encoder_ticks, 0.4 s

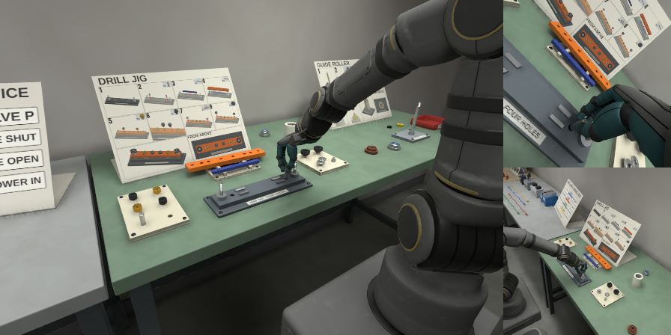R joints 38 -4 28 130 25 19 -31, 449 -38 51, 0 0 -100, 100 -1 0, 2, tips 12 33 104, 20 47 105, 5 48 105. Torso joints 431. Base. Camera -49 383 369, 76 -48 -44, -53 -85 0
2483,2001,2362,3526,2330,2262,1697,2,12,33,104,20,47,105,5,48,105,431,0,0,2048

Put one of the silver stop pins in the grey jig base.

2480,2012,2361,3532,2335,2245,1689,0,12,39,102,19,44,105,5,44,103,431,0,0,2048
